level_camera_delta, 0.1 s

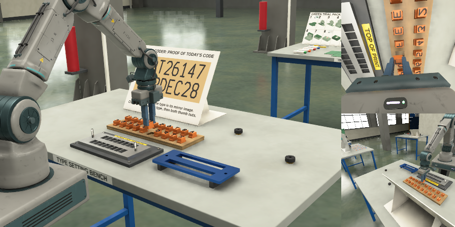R -97 470 1444, 1 100 0, 66 -1 75, 21. Base. Camera 535, -1 29 96, 100 5 0

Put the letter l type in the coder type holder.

R487480462500501500479
